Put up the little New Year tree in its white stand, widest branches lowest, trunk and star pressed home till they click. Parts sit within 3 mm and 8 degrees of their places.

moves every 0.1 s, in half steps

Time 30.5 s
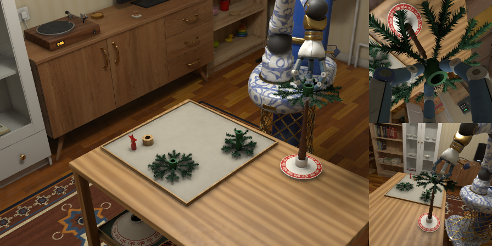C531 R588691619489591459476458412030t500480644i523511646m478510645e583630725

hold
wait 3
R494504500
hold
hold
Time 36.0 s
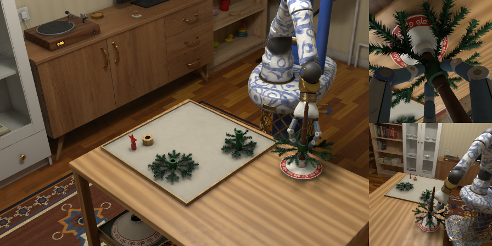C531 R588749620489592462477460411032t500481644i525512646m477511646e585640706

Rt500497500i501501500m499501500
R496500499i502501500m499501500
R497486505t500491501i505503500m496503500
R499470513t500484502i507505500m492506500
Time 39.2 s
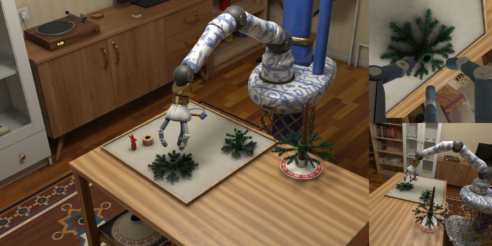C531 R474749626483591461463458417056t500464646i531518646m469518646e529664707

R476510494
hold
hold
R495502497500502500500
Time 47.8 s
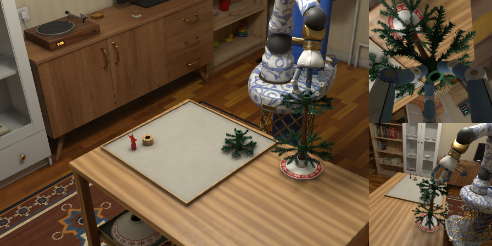C531 R587701619488591460477458412023t500487643i520509645m480509645e581630724

R496546501
R498550499
R498554499
R496556499
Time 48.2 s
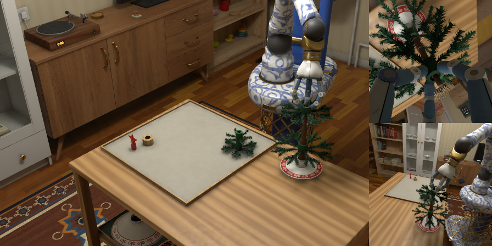C531 R588709619488591460477458412023t500487643i520509645m480509645e581631722

R494556500
R496548499
R496540501
R496534501t500502499
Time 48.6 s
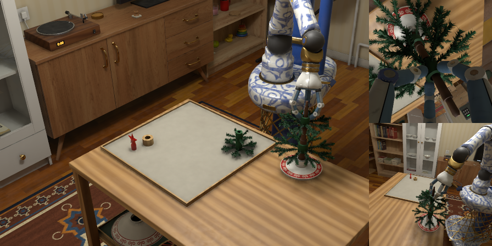C531 R588720619488591460477458412023t500487643i520509645m480509645e581633719

R496528499
R496516499m517496492
hold
hold
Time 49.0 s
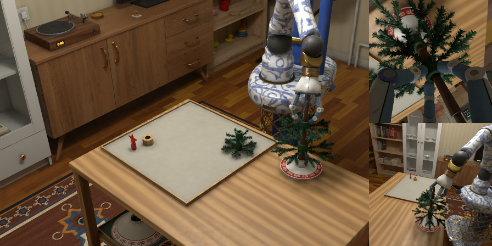C531 R588724619488591460478458412023t500487643i520509645m480509645e581633718

hold
R496520499
R496538499
R496548499
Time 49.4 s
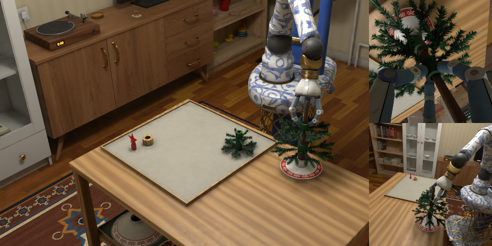C531 R588727619488591460477458412023t500487643i520509645m480509645e582634716

R496544499
R494536500
R494526500
R494514500
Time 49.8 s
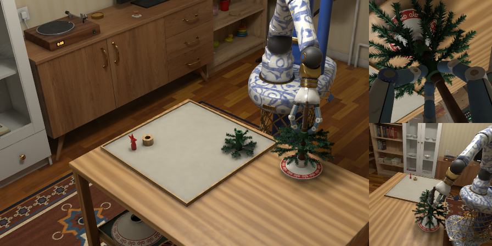C531 R588735619488591460478458412023t500487643i520509645m480509644e582636713

hold
Ri482498493
hold
R496502499500500500500
hold
Rm517497492
hold
Rt500501500i484497494m514495494
Ri493499498m506499498
R494504500t500499500i500501500m500501500
R494506500502502499500i501501500m499501500
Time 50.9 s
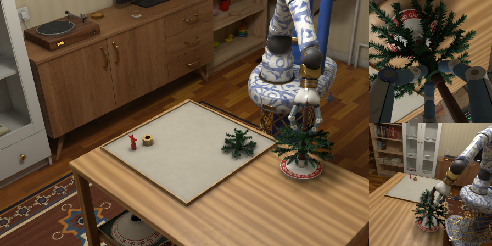C531 R588735619488591459478458412025t500486643i522510645m479510645e582636713

Rt500498500i501501500m499501500
R496504499t500497500i501501500m498501500
R496502499t500493501i503502500m496502500
R497490505t500480503i509507500m491506501
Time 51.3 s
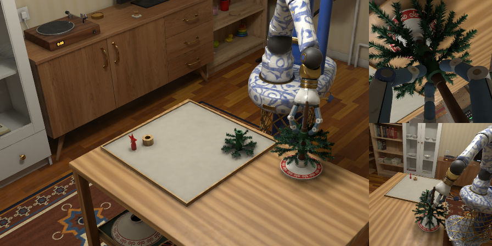C531 R587735619488591460477458412029t500484642i524511645m477511645e582636713

R499474513t500475504i510508501m491507502
R504462522t500483503i506506501m494505502
R506458529t500495501i501502501
R507456542
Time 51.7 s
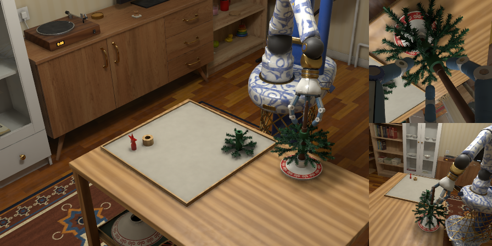C531 R589728623488591460477458412058t500462647i532518646m469517647e582632719

R510456558t500502500i499500500
R489462565
R460472565502502499500
R427490551502504499500
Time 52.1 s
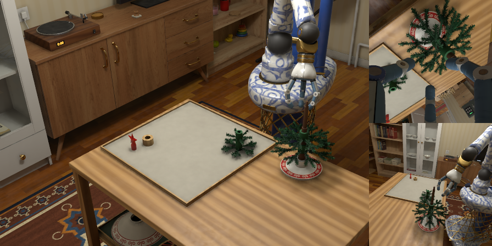C531 R585719638488591460476458413056t500464646i531518647m469517647e583627734

R404508537502506499500
R393522527501508498500
R393528525501508498500
R395536527500506500500
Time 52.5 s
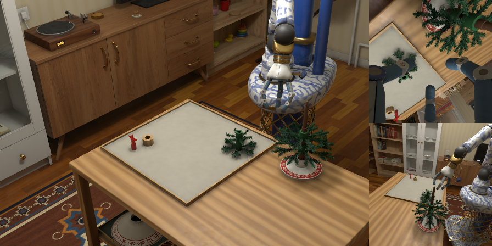C531 R564723644486591460471458414056t500464646i531518647m469517647e580626739

R399544524500506500500
R401552523500508500500
R405556524502508499500
R415554521
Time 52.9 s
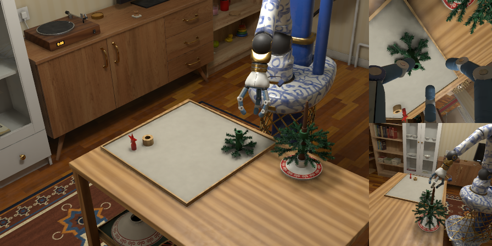C531 R545733649485591461467458415056t500464646i531518646m469517647e574627734

R426546518500504500500
R442536516
R458526512501504502500
R475516507
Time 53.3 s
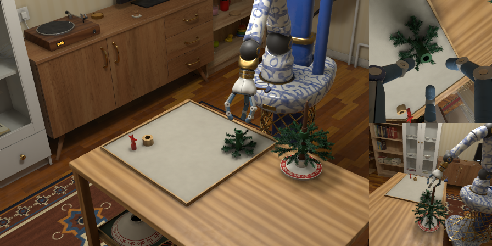C531 R535739652483591461465458416056t500464646i531518646m469517647e568629730

hold
R492504502
hold
R494504500t500501500i499499500m502499500
R496516499499502498500t500505500i496497500m505498500
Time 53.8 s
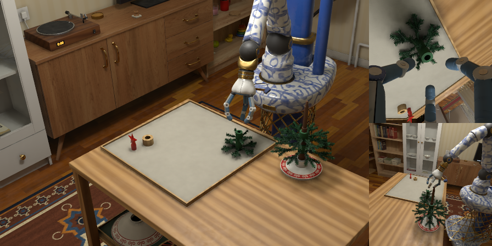C531 R535740652483591461465458416055t500464646i531518646m469517647e568630730

R495534497499504498500
R493546496502504499500t500504500i496498500
R492550494502504499500t500503499i495498499m506497498
R492546492t500501500i499500500m501499500
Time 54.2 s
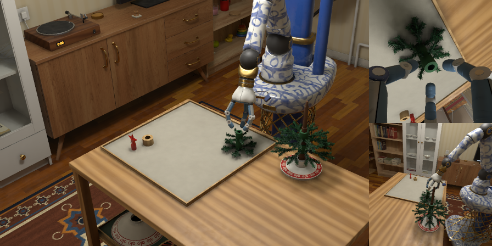C531 R535749650482591462462458417043t500470646i525515646m475514646e565632724

R492540492
R490532494
R493528498
R494518500
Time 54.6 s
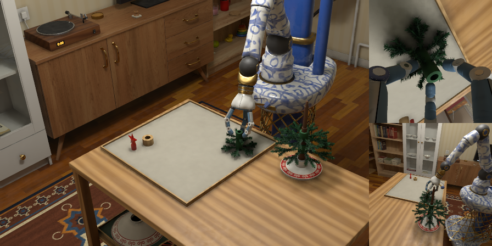C531 R534754649482591462462458417044t500470646i526515646m474515647e562635719

hold
R494504500
hold
Rt500501500i499499500m502499500
Rt500507500i494496500m507496500
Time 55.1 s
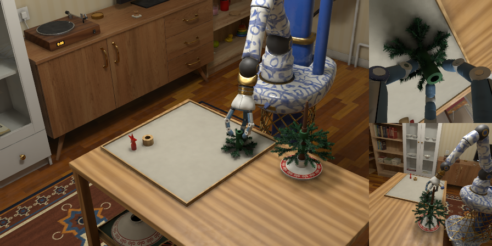C531 R534755649482591462462458417044t500470646i526515646m475514647e562635719

Rt500511500i490494500m510495500
Rt500510500m505497500
Rt500505500i496498500m505497500
Rt500501499i497498498m504498498
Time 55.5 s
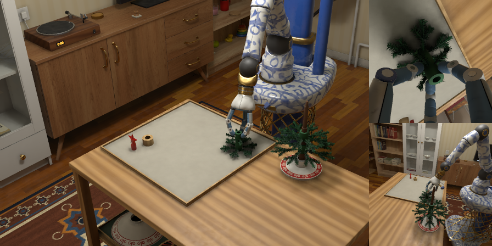C531 R534755649482591462462458417028t500479647i519511647m481511648e562635719

Rt500506497i490494495m511494495
Rt500512494i484491491m517490490
Rt500513494i482491491m519490490
Rt500510495
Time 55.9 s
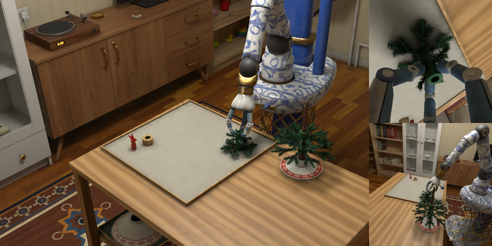C531 R534755649482591462462458417023t500482645i518509646m482509646e562635719

hold
hold
R494486502
R496466501
R499450498
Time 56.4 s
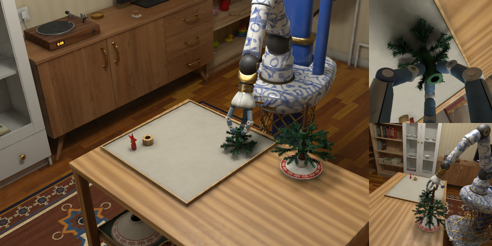C531 R534751649482591462462458417023t500482645i518508646m483508646e564634721

R503442495500498500500
R509430489500496500500
R519418485501494498500
R526410481501494498500
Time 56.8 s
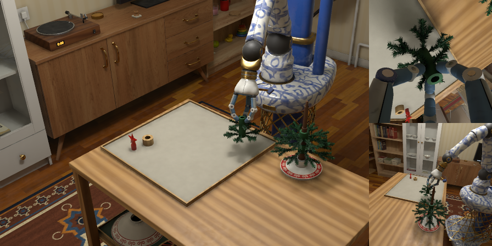C531 R537738648483591461464458417023t500482645i518508646m483508646e570629729

R528406480502494499500
R530404479502492499500
R532402479502492499500
R530404479502494499500
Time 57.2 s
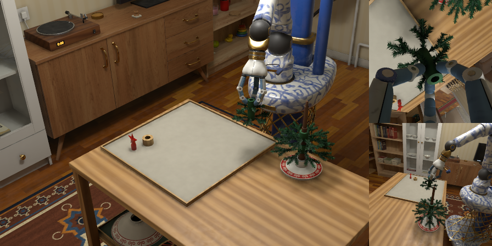C531 R544717643485591462468459415023t500482645i518508646m483508646e576627737

R529406478501494498500
R531406477501492498500
R533406476500492500500
R540410472500490500500
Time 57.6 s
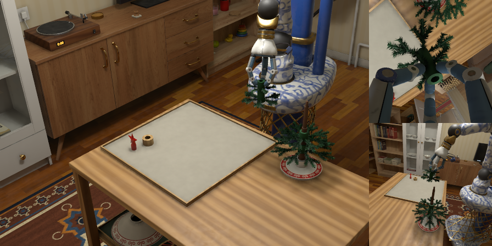C531 R553693638488591462472460413023t500482645i518508646m483508646e578626740

R549420466501490498500
R559436459503488497500
R570452454504484499500
R581472447502482499500
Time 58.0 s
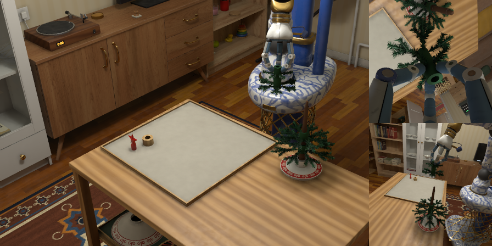C531 R566678630492592462480462410023t500482645i518508646m483508646e578627734

R581490447501484498500
R572506453501486498500
R560516461502486499500
R543516469501490498500
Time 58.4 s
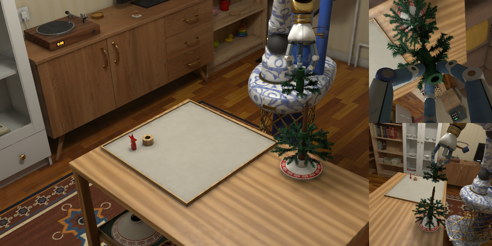C531 R582678621496593463490463408023t500482645i518508646m483508646e579630724

R529514478499494498500
R511508489
R501506498500498500500
hold
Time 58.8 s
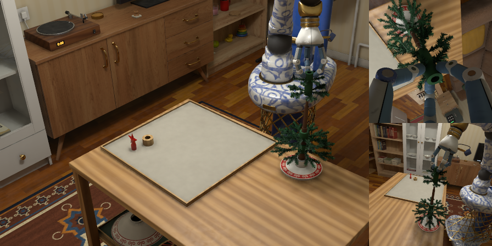C531 R587679618497593463492463407023t500482645i518508646m483508646e580631721

hold
R496514499498500501500
R498528499499500502500
R498532501499500504500
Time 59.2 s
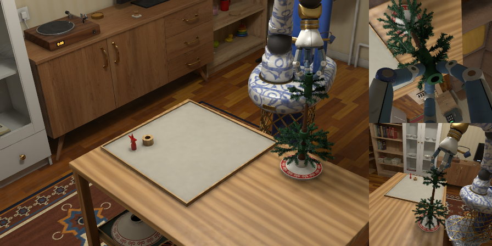C531 R587682618497593463493463408023t500482645i518508646m483508646e580631722

R496528501
R496524501
R496520499
R495514497
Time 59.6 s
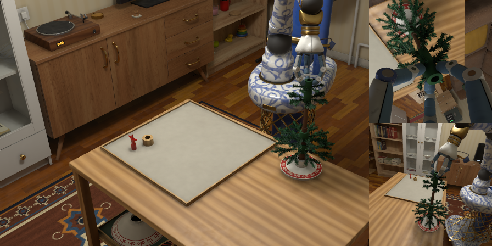C531 R587687618495593462494462408023t500482645i518508646m483508646e580631723

R496508499
hold
Rt500511495i483494492m517491491
R496504499
R496514499
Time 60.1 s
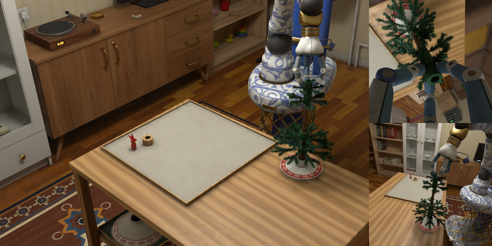C531 R587687618495593462494462408023t500482645i518508646m482508646e580631723

R496524499
R496524499500504500500
R496516499500510500500
R498512501500518500500
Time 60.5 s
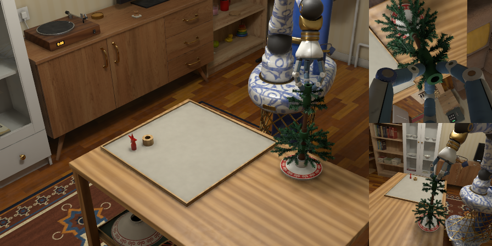C531 R587691618494593463490462408023t500482645i518509646m482508646e581631723

R499508498500524500500
R499508498500526500500
R498506499502522499500
R496506499502512499500
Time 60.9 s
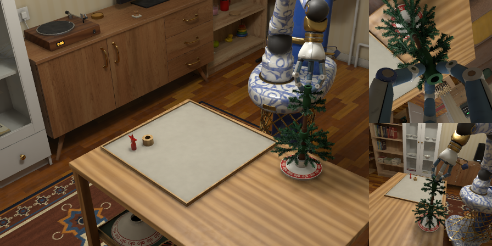C531 R587692618488593464475462411023t500482645i518509646m482508646e582631721

R496504499500504500500
hold
hold
R496520499
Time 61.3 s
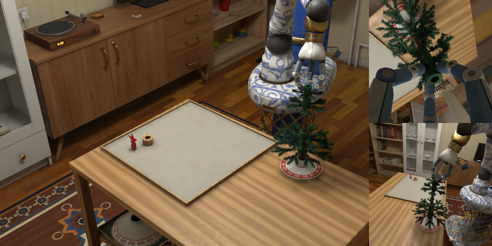C531 R587692618487592464473462411023t500482645i518509646m482508646e583632721

R496536499
R496546499
R496550499
R496550499
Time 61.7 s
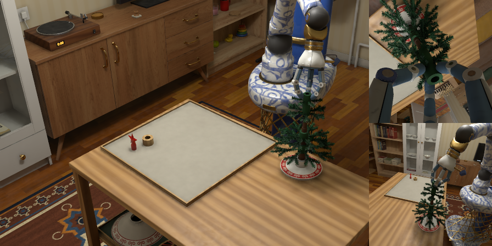C531 R587699618487592464473462411022t500482645i518509646m482508646e583632720

R496550499
R496546499
R496540499
R496532499
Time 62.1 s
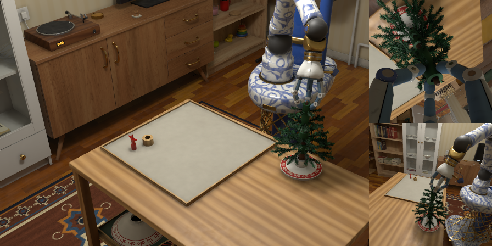C531 R587709618487592464473462411022t500482645i518509646m482508646e583633719

R496524499
R496514499
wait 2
Rt500506497i491497496m509496496
Rt500499500i499500500m501500500
Ri501500500m499500500
R496502499t500498500i501501500m499501500
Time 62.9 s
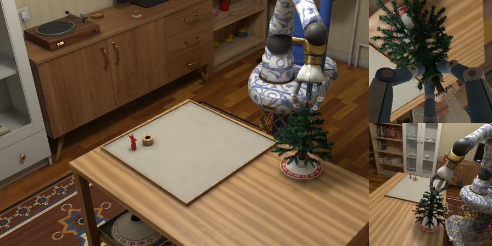C531 R587712618487592464473462411025t500481645i519509646m481509647e583633718

R496502499502502499500t500497500i501501499m498501499
R496500499t500496501i502502500
R497484503t500489501i508506500m492505500
R497464505t500482501i512509501m488508501
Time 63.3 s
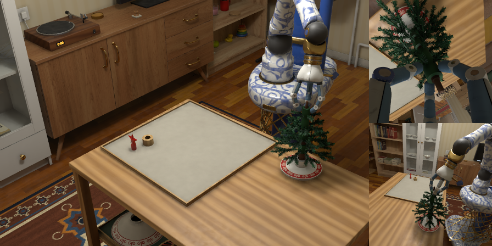C531 R587711618487593465473463411033t500476646i522511646m478511646e583633718

R500446508t500486501m489508501
R496442509500498500500
R484444511
R464454514502498501500
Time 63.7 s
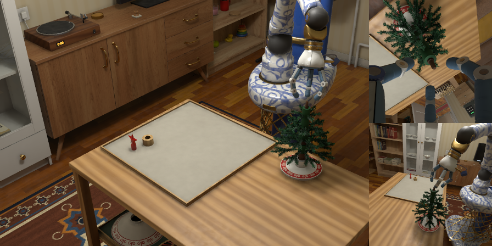C531 R587698620487593465473462411058t500462647i532518647m468518647e583631723

R436476517503496503500
R408500521505494503500
R394514523505494503500
R390518522505496505500
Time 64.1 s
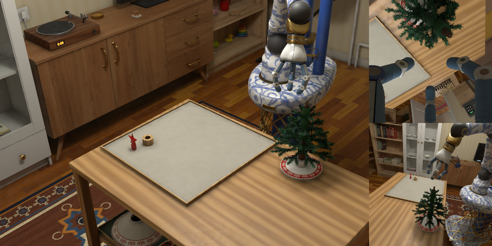C531 R570696625486593466477464410059t500462647i533519647m468518647e579630726

R390524524506496507500
R390528524506494507500
R392536523505494505500
R396538522504496505500
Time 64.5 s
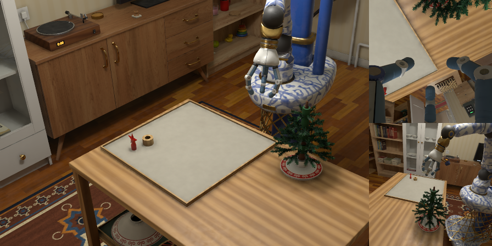C531 R548701630483594469482467407059t500462647i533519647m468518647e574630727

R396542522504496505500
R396542522505494505500
R398542522505494505500
R396544522504496505500
